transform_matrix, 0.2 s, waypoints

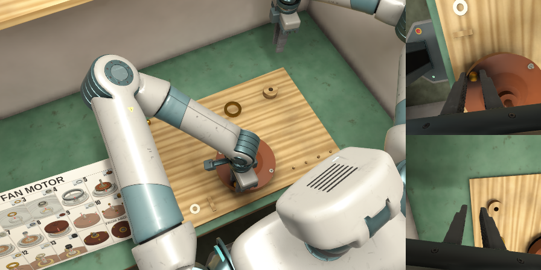R 680 -330 177, 0 0 -100, -98 22 0, 27. L 326 -5 83, 0 0 -100, 100 -4 0, 27. Base. Camera 21 214 1128, 42 -16 -89, -41 -91 -3
right matrix: -0.221 -0.975 -0.002 0.680 -0.975 0.221 -0.001 -0.330 0.001 0.001 -1.000 0.177; gripper: 0.027
left matrix: 0.035 0.999 -0.001 0.326 0.999 -0.035 -0.002 -0.005 -0.002 -0.001 -1.000 0.083; gripper: 0.027
base: 0.000 0.000 0.000

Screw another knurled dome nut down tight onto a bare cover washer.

right matrix: -0.221 -0.975 -0.001 0.680 -0.975 0.221 -0.002 -0.329 0.002 0.001 -1.000 0.177
left matrix: -0.004 1.000 -0.002 0.328 1.000 0.004 -0.001 -0.004 -0.001 -0.002 -1.000 0.100
